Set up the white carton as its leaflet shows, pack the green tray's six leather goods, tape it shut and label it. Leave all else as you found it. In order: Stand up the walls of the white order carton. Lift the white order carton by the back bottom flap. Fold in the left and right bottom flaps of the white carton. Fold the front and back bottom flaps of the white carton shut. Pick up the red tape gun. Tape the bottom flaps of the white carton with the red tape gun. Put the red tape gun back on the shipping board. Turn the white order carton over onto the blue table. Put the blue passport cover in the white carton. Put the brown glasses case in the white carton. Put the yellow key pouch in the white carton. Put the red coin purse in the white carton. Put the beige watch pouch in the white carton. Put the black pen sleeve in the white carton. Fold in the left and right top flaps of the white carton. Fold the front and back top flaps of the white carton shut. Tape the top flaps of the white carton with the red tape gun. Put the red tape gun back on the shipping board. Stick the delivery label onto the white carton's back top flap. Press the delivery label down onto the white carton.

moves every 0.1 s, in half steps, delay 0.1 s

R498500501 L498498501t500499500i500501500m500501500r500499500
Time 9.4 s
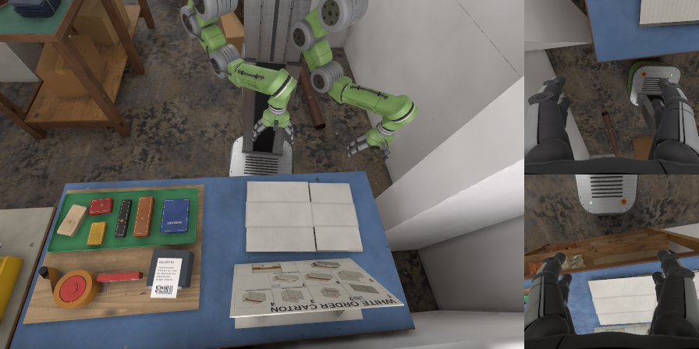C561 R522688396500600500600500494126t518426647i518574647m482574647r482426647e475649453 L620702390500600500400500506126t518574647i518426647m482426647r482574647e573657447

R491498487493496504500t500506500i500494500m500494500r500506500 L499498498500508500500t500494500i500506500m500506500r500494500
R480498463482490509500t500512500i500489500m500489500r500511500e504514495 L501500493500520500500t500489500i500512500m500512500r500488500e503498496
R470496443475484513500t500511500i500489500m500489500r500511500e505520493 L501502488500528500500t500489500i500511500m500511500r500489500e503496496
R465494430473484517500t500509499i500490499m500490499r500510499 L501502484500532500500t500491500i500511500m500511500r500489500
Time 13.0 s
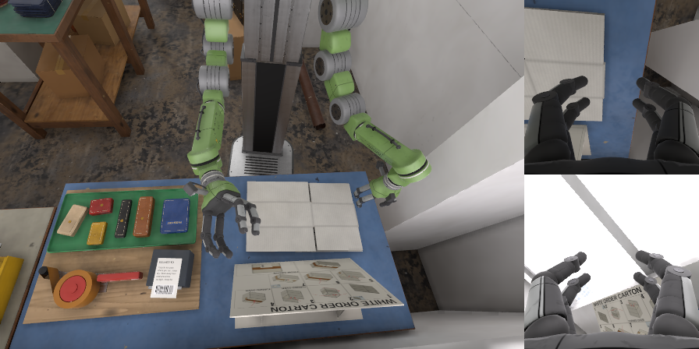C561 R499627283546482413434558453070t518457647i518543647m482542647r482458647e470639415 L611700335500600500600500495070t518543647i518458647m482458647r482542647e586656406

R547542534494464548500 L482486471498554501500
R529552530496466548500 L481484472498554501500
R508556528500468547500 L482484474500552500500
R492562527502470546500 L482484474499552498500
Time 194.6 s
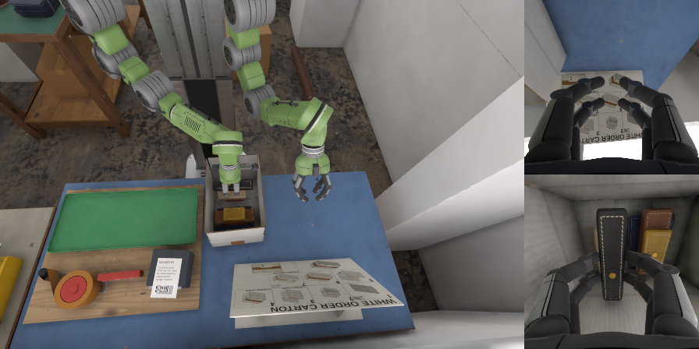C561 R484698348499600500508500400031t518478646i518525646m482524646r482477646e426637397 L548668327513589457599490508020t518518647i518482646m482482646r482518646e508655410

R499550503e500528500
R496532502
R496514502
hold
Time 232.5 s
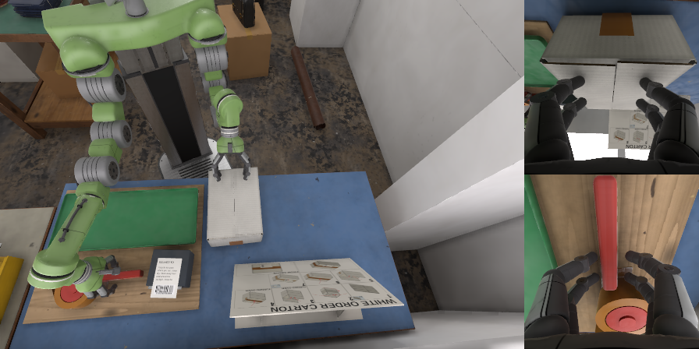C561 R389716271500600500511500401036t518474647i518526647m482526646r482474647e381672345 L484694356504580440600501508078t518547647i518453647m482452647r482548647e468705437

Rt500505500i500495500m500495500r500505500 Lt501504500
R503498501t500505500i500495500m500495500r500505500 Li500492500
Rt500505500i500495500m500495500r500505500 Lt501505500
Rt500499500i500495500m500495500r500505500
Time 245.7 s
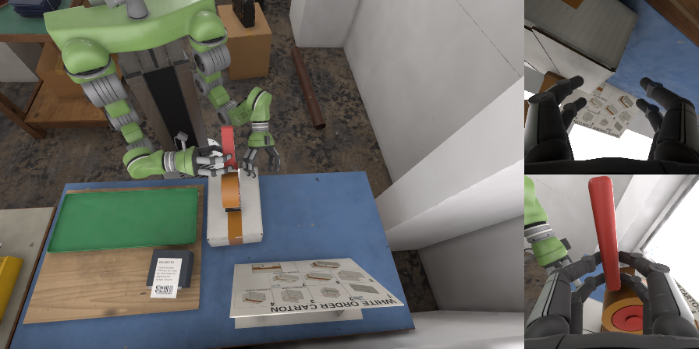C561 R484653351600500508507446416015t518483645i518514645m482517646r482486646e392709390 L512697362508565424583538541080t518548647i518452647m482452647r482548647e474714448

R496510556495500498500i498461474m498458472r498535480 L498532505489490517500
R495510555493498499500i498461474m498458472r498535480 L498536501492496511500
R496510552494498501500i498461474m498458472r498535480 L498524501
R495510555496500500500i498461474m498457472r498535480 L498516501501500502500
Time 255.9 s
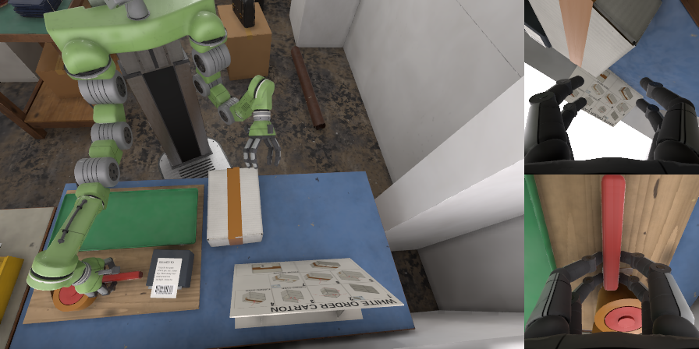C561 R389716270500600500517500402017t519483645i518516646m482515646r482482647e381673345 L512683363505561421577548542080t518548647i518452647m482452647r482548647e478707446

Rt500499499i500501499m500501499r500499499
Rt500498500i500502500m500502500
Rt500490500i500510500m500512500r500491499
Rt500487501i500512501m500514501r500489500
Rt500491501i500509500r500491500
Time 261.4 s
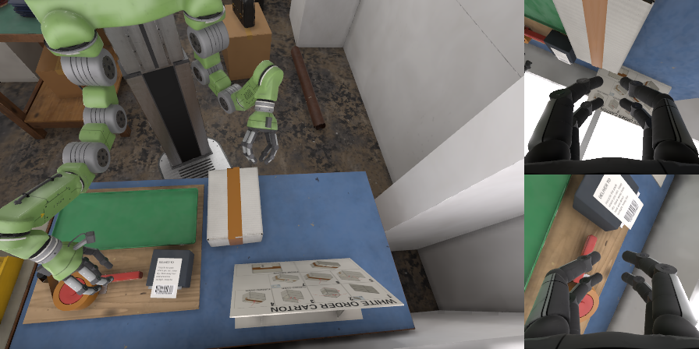C561 R403685269548583472549448430030t519477646i518523647m482523646r482477647e372670355 L507667356490567426593532516022t518519646i518481646m482481646r482520646e481683440

R530526498468464469500 L487510489505524488500r500498501
R530526498470464468500 L486508487505524488500t500495499i500508498m500507498r500492498
R530524498470466468500 L488508486505524488500t500501501i500499501m500499501r500501501
R530524498470466468500 L488510486505524488500t500502501
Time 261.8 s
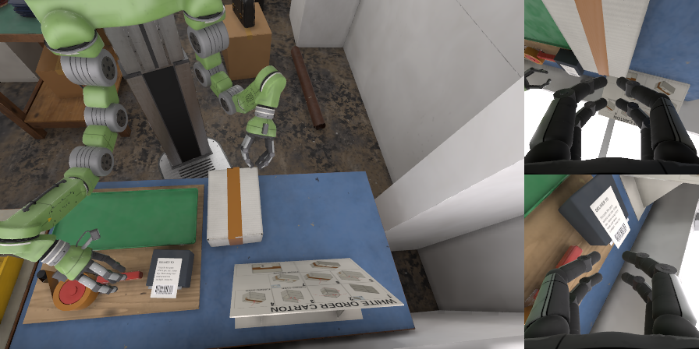C561 R410690268572563471550424458030t519477646i518523647m482523646r482477647e369680358 L504669353483571431597524500006t518511645i518490645m482489644r482510644e483681436

R532526497468464469500 L488510486505524488500r500505502
R530524498469466471500 L489508488503522489500
R526520498476472476500 L490506489503520492500
R518512500483482484500 L492504493503514494500
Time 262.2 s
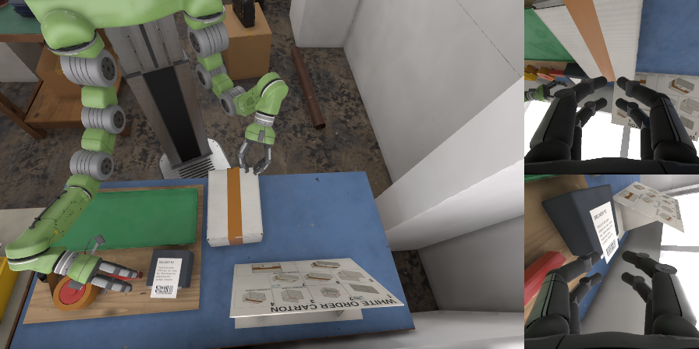C561 R417695267589540480538408487030t519477646i518523647m482523646r482477647e367682355 L501671350477575437597516484014t518515647i518485647m482485646r482515646e484679433

R508504503491492491500
R502500504496498497500 L499498503499502498500
hold
L502498504
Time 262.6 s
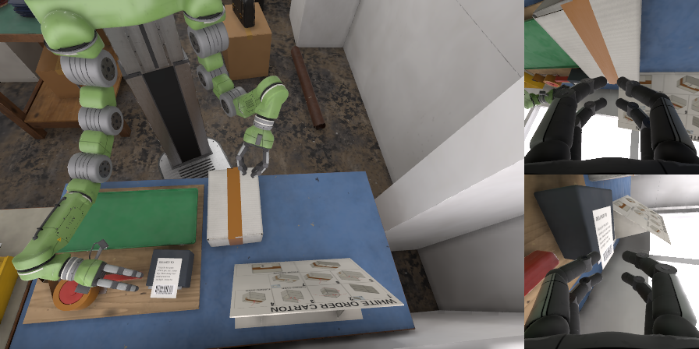C561 R419696267593534484533406494030t519477646i518523647m482523646r482477647e367682354 L500672349476576439597514479014t518515647i518485647m482485646r482515646e484678432

R502498504
hold
L502498504
L502498504
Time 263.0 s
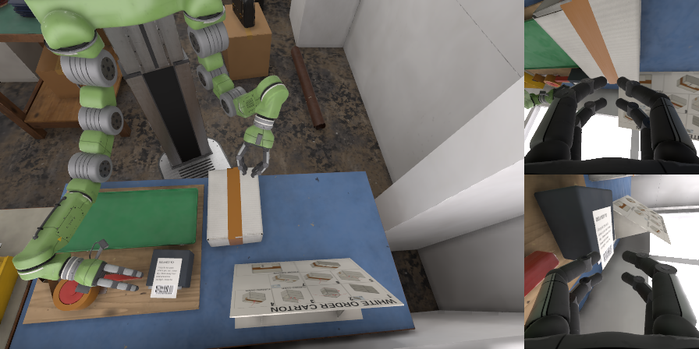C561 R419696267593534484534406494030t519477646i518523647m482523646r482477647e367682354 L501672349476576439597514479014t518515647i518485647m482485646r482515646e484678432

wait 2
B500497501
B502488506
B505474514
B507461520
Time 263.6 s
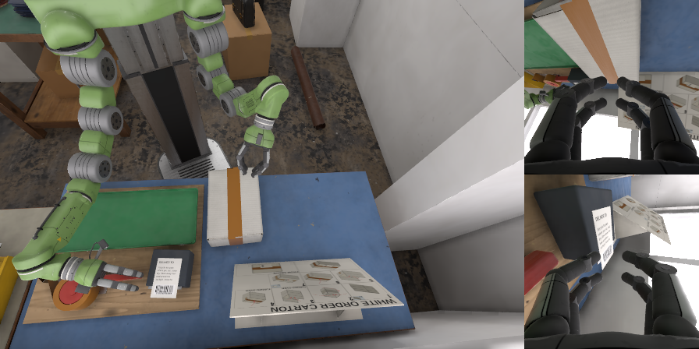C561 R420695266593534484534406495030t519477646i518523647m482523646r482477647e365682350 L500672349476575439597514480014t518515647i518485647m482485646r482515646e480678430

B508455523
B507458521
B505468516
B503483509
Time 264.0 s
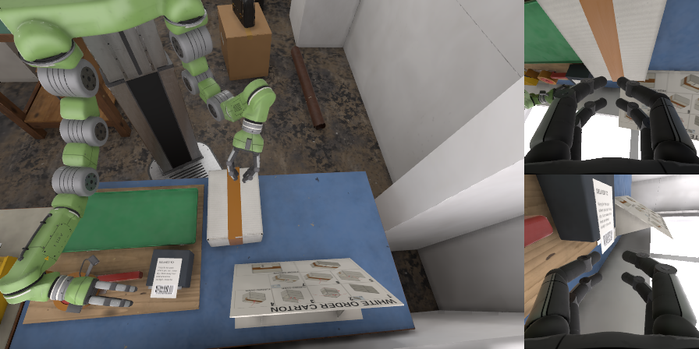C561 R416697254594534490534406496030t519477646i518523647m482523646r482477647e358682337 L491672342481576438598514486014t518515647i518485647m482485646r482515646e468678424

hold
hold
hold
hold
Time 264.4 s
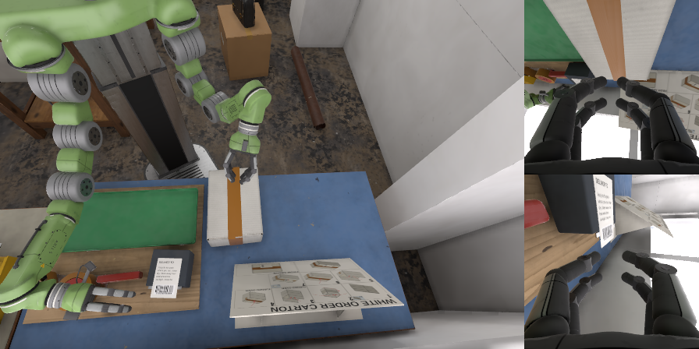C561 R418696255593534491534406497030t519477646i518523647m482523646r482477647e358682337 L492672343481575437598514487014t518515647i518485647m482485646r482515646e468678424

R491502496
hold
hold
hold
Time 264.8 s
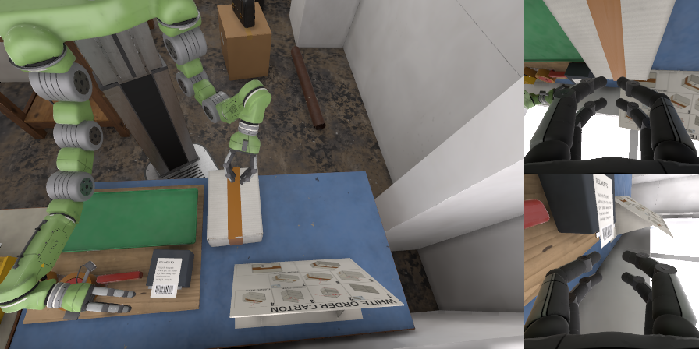C561 R416696253594534491534406497030t519477646i518523647m482523646r482477647e358682336 L491672342481576438598514487014t518515647i518485647m482485646r482515646e467678423

R514506506500502500500
R526518507500504500500
R537528506500506500500
R543530505500506500500
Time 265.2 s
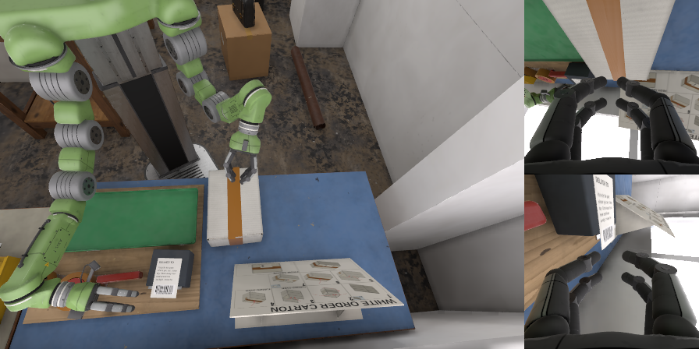C561 R420699254593534490534406496030t519477646i518523647m482523646r482477647e360684338 L491672342481576437598514487014t518515647i518485647m482485646r482515646e467678423

R545526504500504500500
R538518500
R530510500498502501500
R521508500
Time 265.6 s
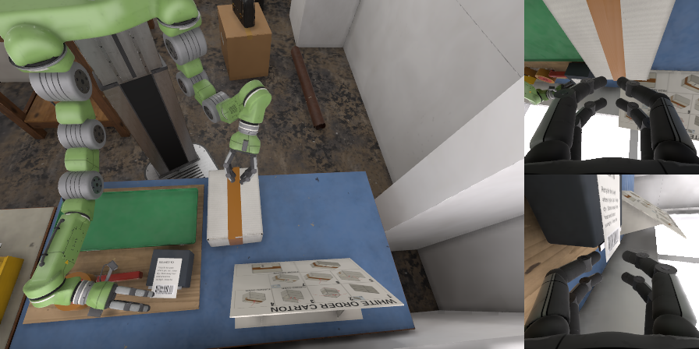C561 R429704254593534488534406496030t519477646i518523647m482523646r482477647e364686339 L491672342481576437598514487014t518515647i518485647m482485646r482515646e467678423

R512502501
hold
hold
Rt500502500i500497500m500498500r500503500
Rt500504500i500495500m500496500r500505500
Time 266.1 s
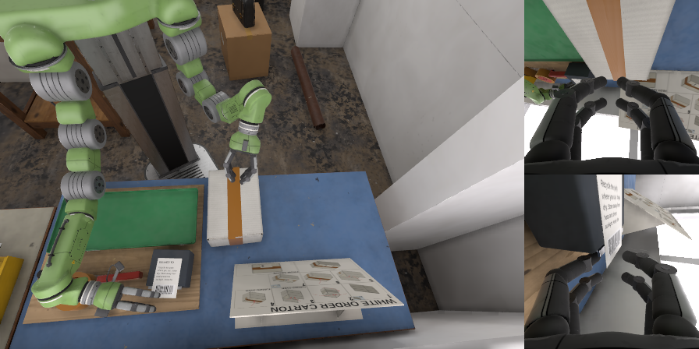C561 R431705254593534487534406496030t519477646i518523647m482523646r482477647e365686339 L491672342481576437598514487014t518515647i518485647m482485646r482515646e467678423

R499498503t500504500i500495500m500496500r500505500
Rt500504500i500495500m500496500r500505500
Rt500504500i500495500m500496500r500505500
Rt500504500i500495500m500496500r500505500
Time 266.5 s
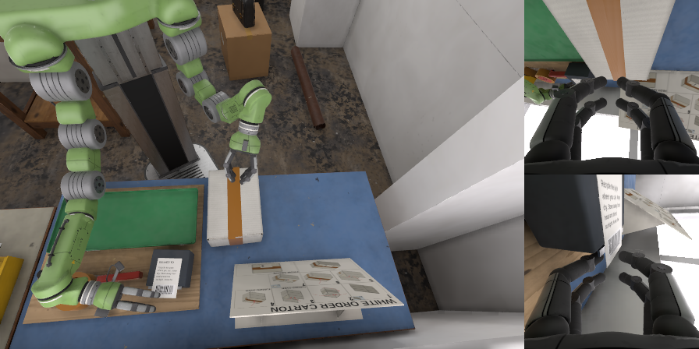C561 R431705254593534487534406496018t519483646i518516647m482518646r482484647e365686339 L491672342481576437598514487014t518515647i518485647m482485646r482515646e467678423

Rt500504500i500495500m500496500r500505500
Rt500504500i500495500m500496500r500505500
Rt500504500i500495500m500496500r500505500
Rt500504500i500495500m500495500r500505500
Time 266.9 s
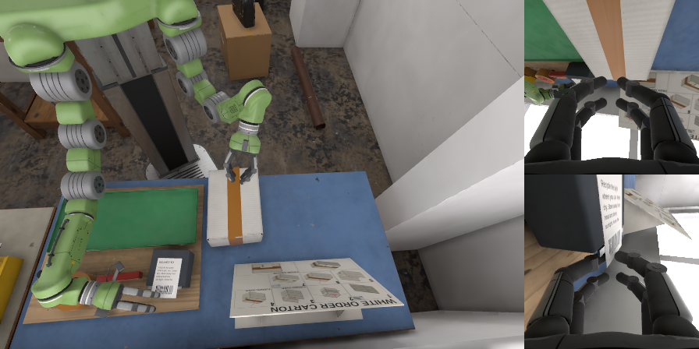C561 R431705254593534487534406496007t519488646i518511647m482513646r482490647e365686339 L491672342481576437598514487014t518515647i518485647m482485646r482515646e467678423

Rt500504500i500495500m500495500r500505500
Rt500504500i500495500m500495500r500505500
Rt500504500i500499500m500495500
Rt500504500m500495500
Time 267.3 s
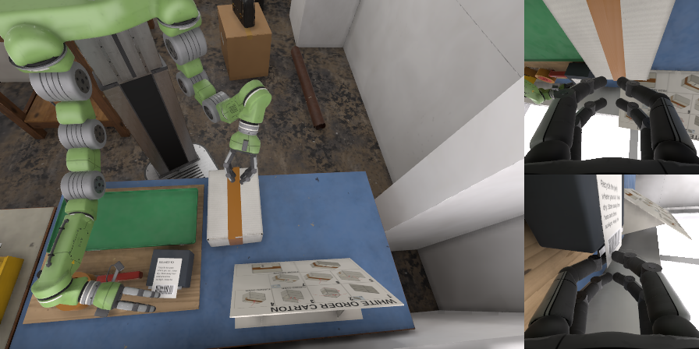C561 R431705254593534487534406496000t519492647i518507647m482509647r482494647e365686339 L491672342481576437598514487014t518515647i518485647m482485646r482515646e467678423

Rt500510495i500482491m500485492r500516491
Rt499520488i500466479m500470480r500531479
Rt499527481i500457467m500461470r500540468
Ri500458468m500462471
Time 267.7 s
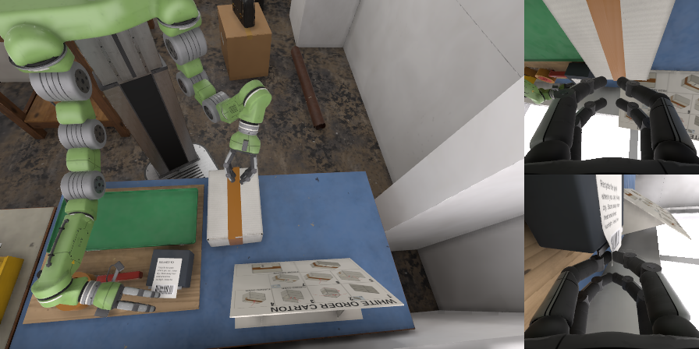C561 R431705254593534487534406496000t518495645i518506647m482505645r482496646e365686339 L491672342481576437598514487014t518515647i518485647m482485646r482515646e467678423

Rt500526482r500540469
hold
hold
Rt500525483
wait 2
R497492499
R497482495
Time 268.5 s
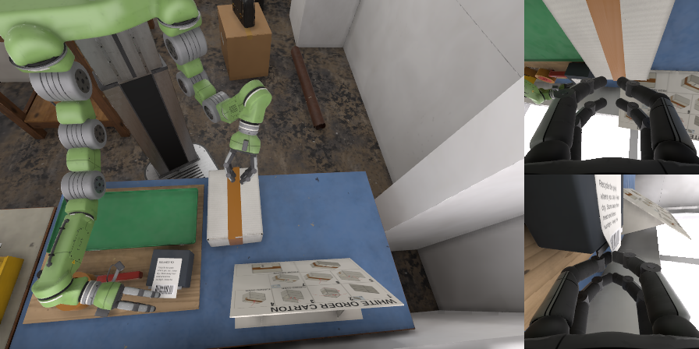C561 R431705254593534487534406495000t518496645i518506646m482506645r482496646e365686339 L491672342481576437598514487014t518515647i518485647m482485646r482515646e467678423

R497466490
R499450489
R504438500
R511434517
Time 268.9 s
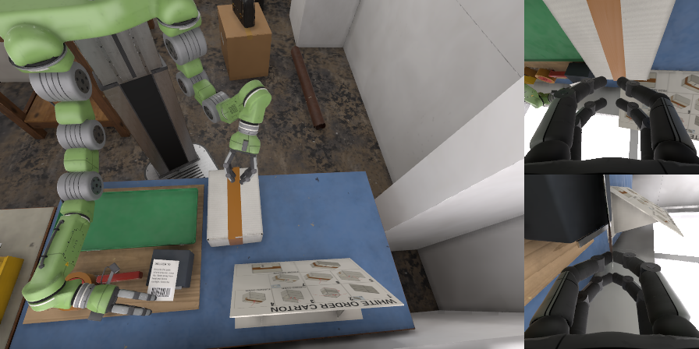C561 R431697252593534487534406496000t518496645i518506646m482506645r482496646e365683337 L491672342481576437598514487014t518515647i518485647m482485646r482515646e467678423

R529446546501498502500
R544466572501496502500
R553478583499494503500
R552482586499494503500
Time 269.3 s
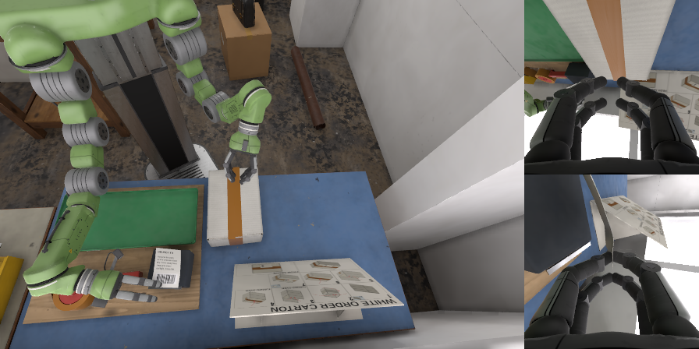C561 R439688264593536488536407496000t518496645i518506646m482506645r482496646e368687345 L491672342481576437598514487014t518515647i518485647m482485646r482515646e467678423

R551482584502494504500
R553482583502494504500
R553482583501494502500
R552484586501494502500
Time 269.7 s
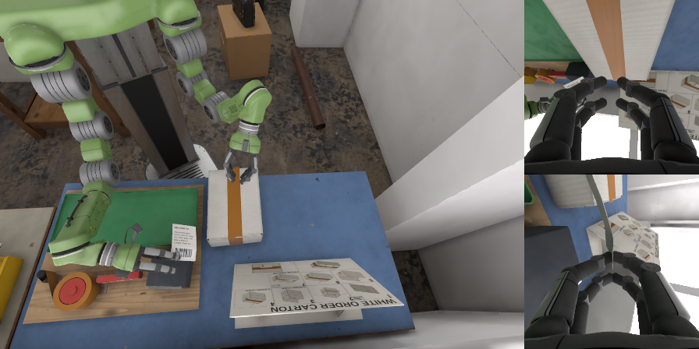C561 R450684282592539492538408497000t518496645i518506646m482506645r482496646e372691355 L491672342481576437598514487014t518515647i518485647m482485646r482515646e467678423

R551484584499494503500
R550486582499494503500
R547492581501496502500
R545500578 L497500499
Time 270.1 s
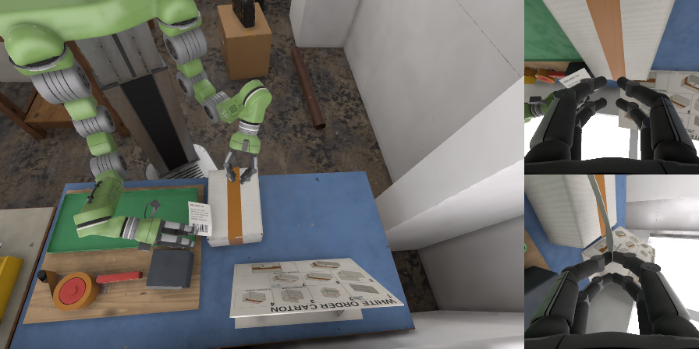C561 R460682297591541494540409498000t518496645i518506646m482506645r482496646e375694362 L491672343481576437598514487014t518515647i518485647m482485646r482515646e467678423

R541508573500498500500i499459468 L487506493498500496500
R536516569 L475514486499502494500
R527524556 L461522478500502491500
R518530538 L453526471499502489500
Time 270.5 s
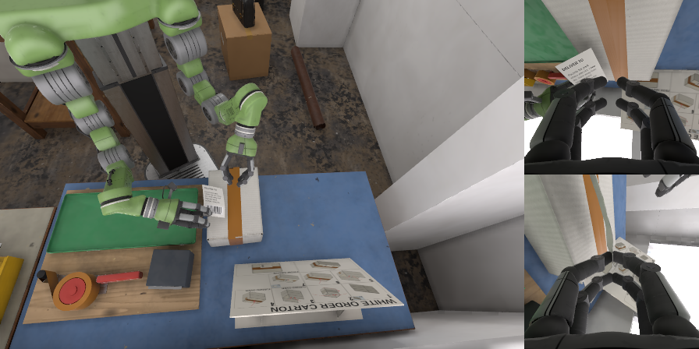C561 R469685314591541495541409498000t518496645i518506646m482506645r482496646e376699373 L487675339484576437599510486014t518515647i518485647m482485646r482515646e465681422

R510534519 L449530468498502488500
R504532507 L450530470498502488500
R499526503i499459468 L459532474497502490500
R498518501i499459468 L469534480499502494500
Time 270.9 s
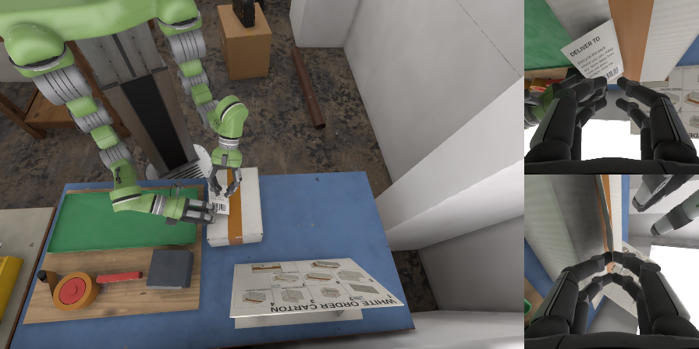C561 R470692316591541495541409498000t518496645i518506646m482506645r482496646e375701376 L477681333489577437599502485014t518515647i518485647m482485646r482515646e459688421

R498510501i499459468 L482536487499502498500
Ri499459468 L492534493499504498500
Ri499459468 L496528497
Ri499459468 L496520497
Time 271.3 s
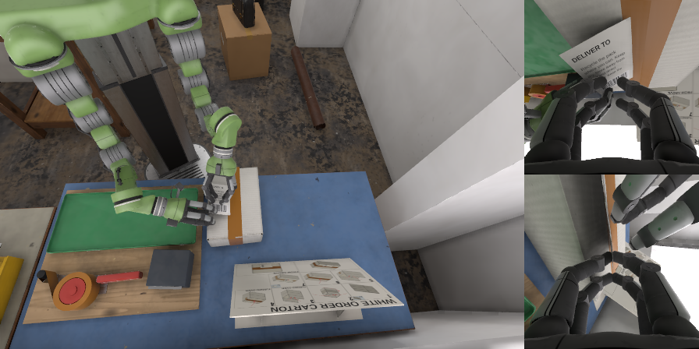C561 R470693316591541495541409498000t518496645i518506646m482506645r482496646e374702377 L475689330489577437599500483014t518515647i518485647m482485646r482515646e457692422

Ri499459468 L497512499
Ri498459468
Rt501525484i498459468
Ri498459468
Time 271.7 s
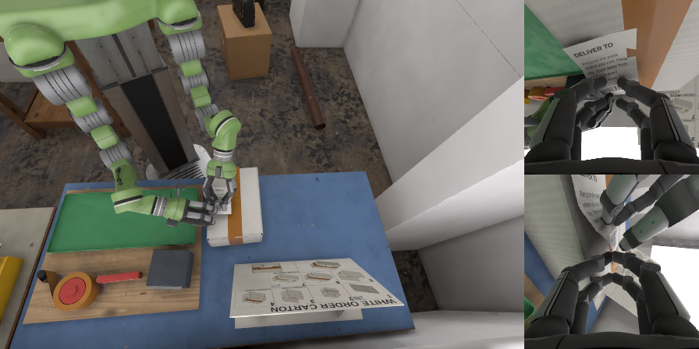C561 R470693316591541495541409498000t519496645i518506646m482506645r482496646e374702377 L475690330489577437599500483014t518515647i518485647m482485646r482515646e457693422

Ri498459468
Ri498459467
Ri498459467 L498500501
Ri498459467 L496500500i500499500
Ri498459468
Ri498459468
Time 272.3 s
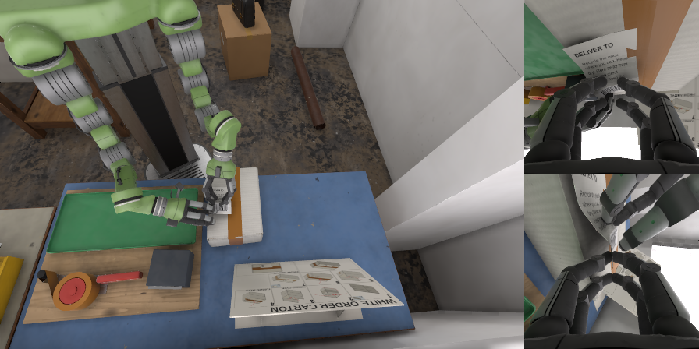C561 R470693316591541495541409498000t519496645i518505646m482506645r482496646e374702377 L475690330489577437599500483013t518515647i518486646m482485646r482515646e456693422

Ri498459467
Ri498459467
Rt500513493i499476487m500478488r500522487 L499504503
R499496503t500501500i500499500m500499500r500501500 L499512503t500501500i500497501
R499492503t500499500i500501500m500501500r500499500 L500516500
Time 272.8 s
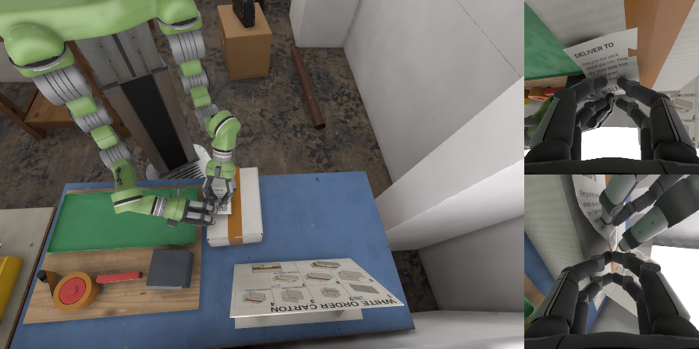C561 R470693316591541495541409498000t519495645i518506647m482506646r482496646e374702377 L474691330489577437599500483013t518515647i518486646m482485646r482515646e456694422

R499490503t500499500i500501500m500501500r500499500 L500516500
R498492501t500499499i500501499m500501499r500499499 L498516501t500501500
R498492501t500499498i500502499m500502499r500498499 L499518503
R500490500t500494499i500510499m500508500r500491500 L499518503
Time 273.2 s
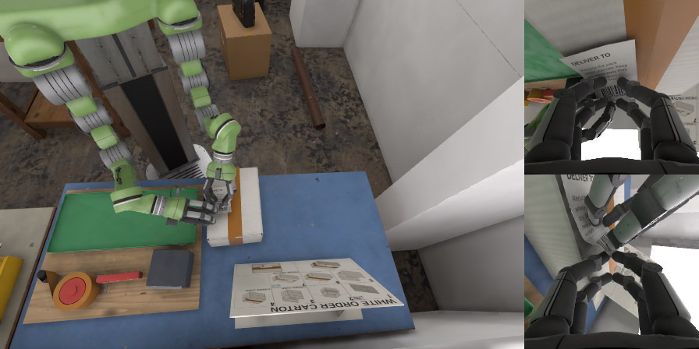C561 R470692316591541495541409498003t519489647i518508647m482508646r482493646e374701376 L474694330489576436599500483014t518515646i518485646m482485646r482515646e456695423

R500490500t500487499i500515500m500514501r500485501
Rt499487499r500486501
Rt499489499i500507500
R495502498
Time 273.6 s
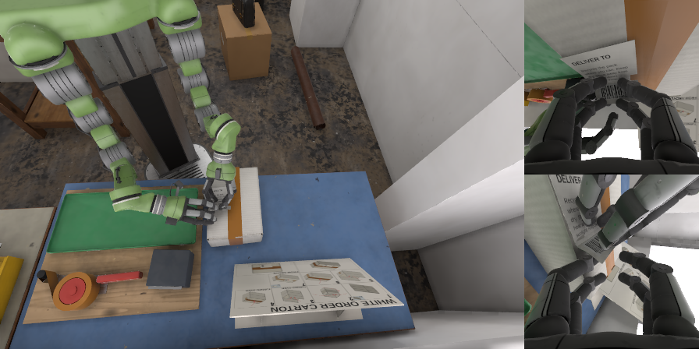C561 R471690316591540495540408498028t518478645i518522647m482521647r482480647e375701376 L474694330489576436599499483014t518515646i518485646m482485646r482515646e456695424

R492502497t500493500 Lt502501501i500497502
R487504493t500494501
R483504489
R486500491t500504501
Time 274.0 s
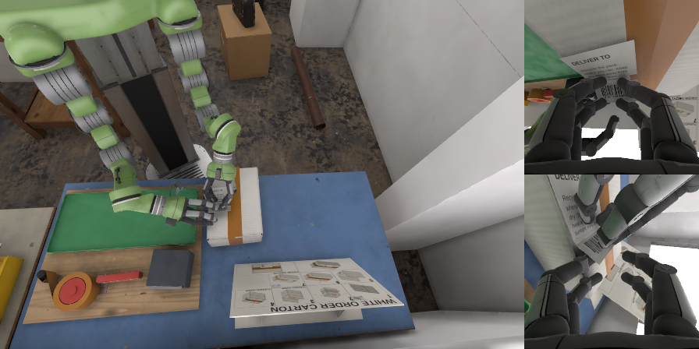C561 R469691315591540495540409498037t518471646i518523646m482522647r482477647e374701375 L474694330489576436598499483014t518515646i518485646m482485646r482515646e456695424

Rt500506501 Lt502500501
R500500500t500506500
Li500496502
hold
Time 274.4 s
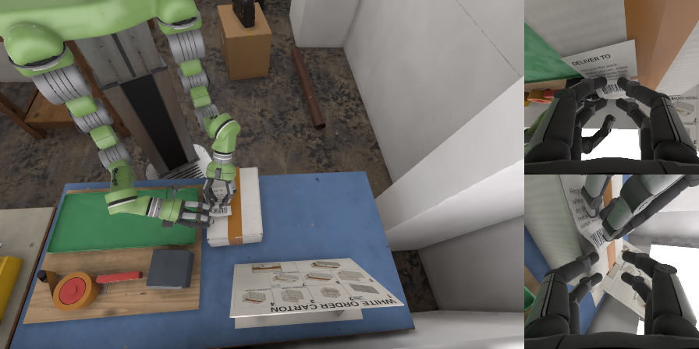C561 R468691314591541495541409498031t518476646i518523646m482522647r482477647e374701375 L474694330489576436598499483014t518515647i518485646m482485646r482515646e456695423

hold
hold
R500500500
hold
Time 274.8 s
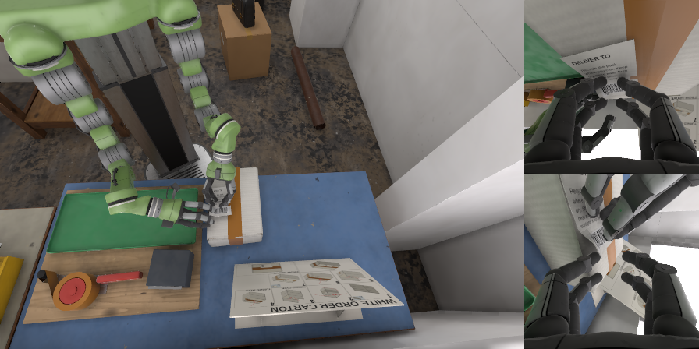C561 R468691314591541495541409498030t518477646i518523646m482522647r482477647e374701375 L474694330489576436598499483014t518515647i518485646m482485646r482515646e456695423

Lt502500500i500496502
R500500500
hold
R500500500 Lt502500500
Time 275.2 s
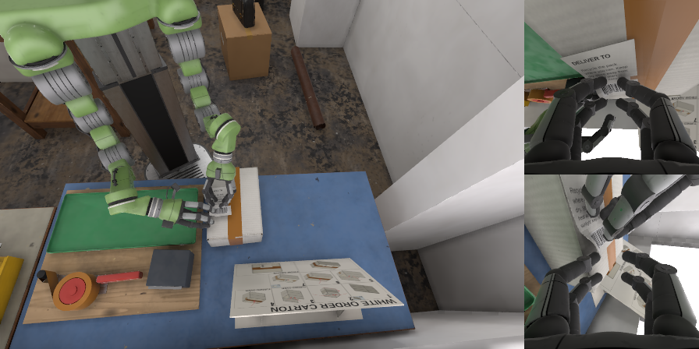C561 R468691314591541495541409498030t518477646i518523646m482522647r482477647e374701375 L474694330489576436598499483014t518515647i518485646m482485646r482515646e456695423

R496500497
R489498492 Li500495502
R477492487
R464482483 L500514500
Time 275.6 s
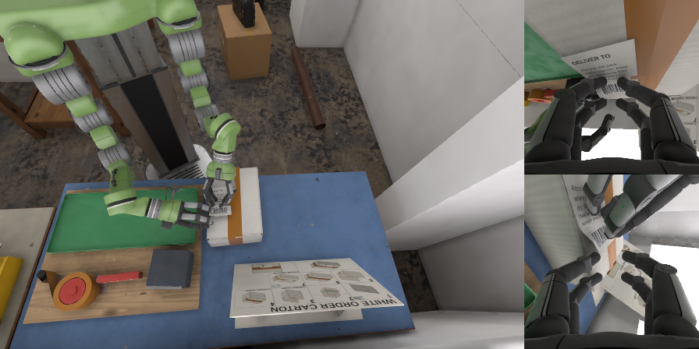C561 R467691313591541495541409498030t518477646i518523646m482523647r482477647e374701375 L474694330489576436598499483014t519515647i518485646m482485646r482515646e456695423

R450472483 L500502500
R444466484 L501486497
R440462484 L500476482501490502500t501501500
R441462486 L502474465498482501500t500501500i500500499
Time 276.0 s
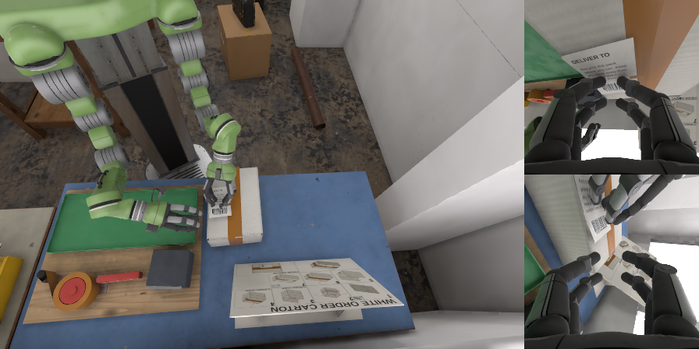C561 R456685309591541495541409498030t518477646i518523646m482523647r482477647e371698372 L475692329489577437599500484017t520515647i518482648m482485646r482515646e456693421

R449466489 L503490458498478501500t499500500i500503499
R461474491 L503506458500478500500
R479486495 L502522474500484500500t499500500i500503499
L502526490499492498500t499500500
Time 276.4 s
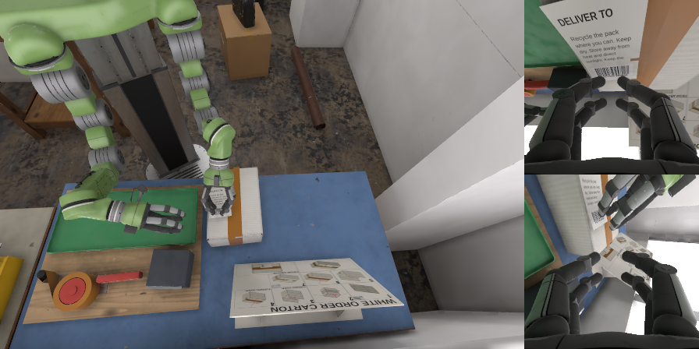C561 R447679306591541495541409498030t518477646i518523646m482523647r482477647e369696370 L476691321498577436600501497016t519515647i518483647m482485646r482515646e456692416

L500518500
L499506503
L500494504
L500482509500504500500
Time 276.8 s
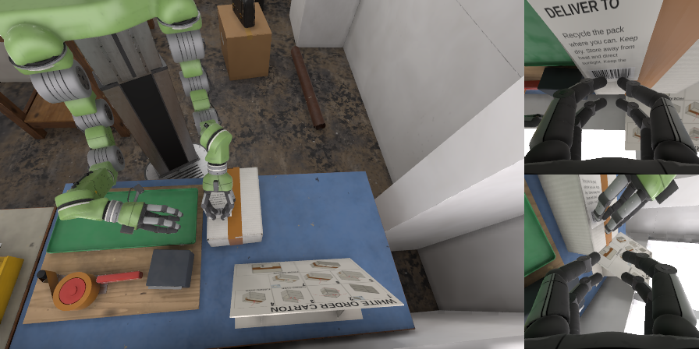C561 R446678306591541495541409498030t518477646i518523646m482523647r482477647e368696370 L476694319501577436600500501014t518515647i518486646m482485646r482515646e455693417

L499472528498514501500
L495474550500522500500
L494482566500516500500
L494494571e493514542
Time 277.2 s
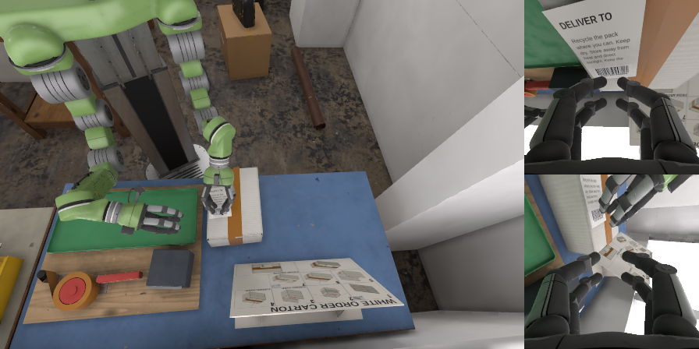C561 R446679306591541495541409498030t518477646i518523646m482523647r482477647e368696370 L475689326494577436600500491014t518515647i518485646m482485646r482515646e456692421

Re501500497 L494510566500490500500e484526547
L496520556501480502500
L496526536501484502500
L499526516
